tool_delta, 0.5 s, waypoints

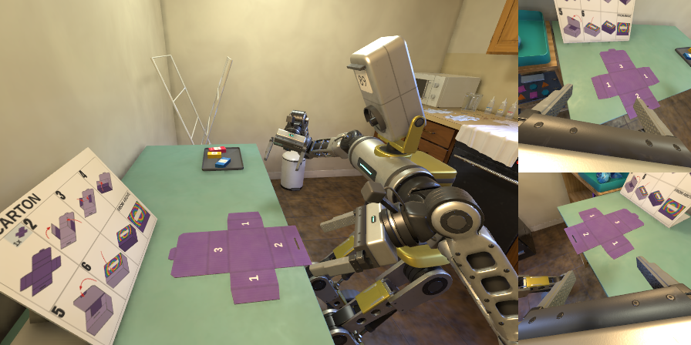R 94 367 840, -32 60 -73, -95 -21 25, 110. L 131 329 363, -74 61 30, 35 -3 93, 110. Base. Camera 526, 1 44 90, 100 -3 0

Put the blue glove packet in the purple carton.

B528500500
